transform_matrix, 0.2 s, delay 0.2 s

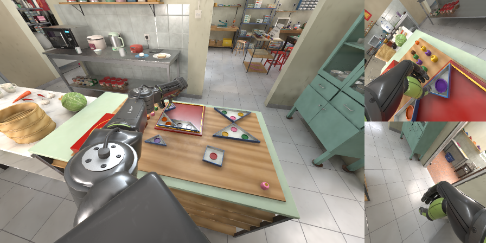R 289 -444 186, 0 0 -100, 97 -25 0, 15, tips 15 32 125, 21 62 125, 4 62 125, -12 62 122, -27 64 109. L 460 668 55, -6 4 -100, 42 -90 -7, 16, tips 15 -31 124, 21 -62 125, 4 -62 125, -12 -62 122, -27 -64 109. Base. Head 49 43. Camera 76 63 569, 48 55 -68, 75 -66 0
right matrix: 0.254 0.967 -0.005 0.289 0.967 -0.254 0.001 -0.444 0.000 -0.005 -1.000 0.186; gripper: 0.015; thumb: 0.015 0.032 0.125; index: 0.021 0.062 0.125; middle: 0.004 0.062 0.125; ring: -0.012 0.062 0.122; little: -0.027 0.064 0.109
left matrix: 0.904 0.422 -0.063 0.460 0.425 -0.904 0.044 0.668 -0.039 -0.067 -0.997 0.055; gripper: 0.016; thumb: 0.015 -0.031 0.124; index: 0.021 -0.062 0.125; middle: 0.004 -0.062 0.125; ring: -0.012 -0.062 0.122; little: -0.027 -0.064 0.109
base: 0.000 0.000 0.000
head: 0.847 0.749

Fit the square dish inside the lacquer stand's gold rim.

right matrix: 0.254 0.967 -0.003 0.288 0.967 -0.254 0.002 -0.445 0.001 -0.003 -1.000 0.186; middle: 0.004 0.061 0.126; ring: -0.013 0.062 0.122; little: -0.027 0.064 0.110
left matrix: 0.988 0.145 -0.043 0.461 0.147 -0.988 0.044 0.592 -0.037 -0.050 -0.998 0.075; ring: -0.013 -0.063 0.122; little: -0.028 -0.064 0.109
base: 0.000 0.000 -0.001
head: 0.846 0.749
